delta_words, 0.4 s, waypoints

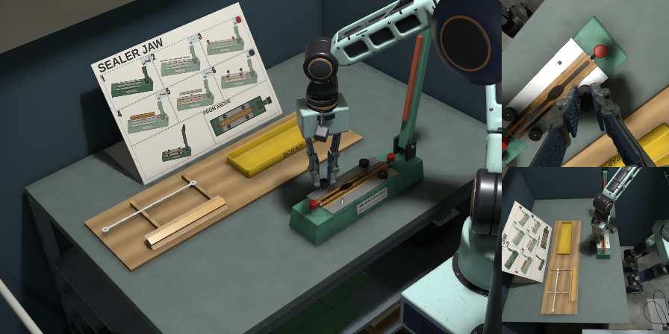R 74 1048 1304, 0 100 0, -98 0 -17, 19. Base. Camera 1151, -5 61 79, 100 8 0

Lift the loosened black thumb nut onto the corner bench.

R left 5 up 5 away 4 cw 20 close 8 B500500500
